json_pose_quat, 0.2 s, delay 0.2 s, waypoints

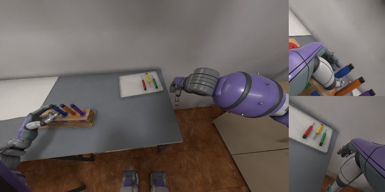R 457 -158 915, 0 0 -100, 100 0 0, 96, tips 15 -12 123, 21 106 124, 4 106 125, -13 107 122. L 356 414 916, 62 -78 -6, -78 -62 -3, 28, tips 15 -25 124, 24 -68 125, 7 -68 125, -10 -41 66. Base. Head 0 54. Camera 153 0 1319, 58 0 -81, 0 -100 0
{"right": {"position": [0.457, -0.158, 0.915], "rotation": [0.000, -0.707, -0.707, 0.000], "gripper": 0.096, "thumb": [0.015, -0.012, 0.123], "index": [0.021, 0.106, 0.124], "middle": [0.004, 0.106, 0.125], "ring": [-0.013, 0.107, 0.122]}, "left": {"position": [0.356, 0.414, 0.916], "rotation": [0.289, 0.651, -0.324, 0.623], "gripper": 0.028, "thumb": [0.015, -0.025, 0.124], "index": [0.024, -0.068, 0.125], "middle": [0.007, -0.068, 0.125], "ring": [-0.010, -0.041, 0.066]}, "base": [0.000, 0.000, 0.000], "head": [0.001, 0.950]}

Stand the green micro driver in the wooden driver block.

{"left": {"position": [0.344, 0.431, 0.985], "rotation": [0.291, 0.652, -0.321, 0.622], "gripper": 0.026, "thumb": [0.015, -0.026, 0.124], "index": [0.024, -0.066, 0.125], "ring": [-0.010, -0.041, 0.065]}, "base": [-0.001, 0.000, 0.000], "head": [-0.005, 0.946]}
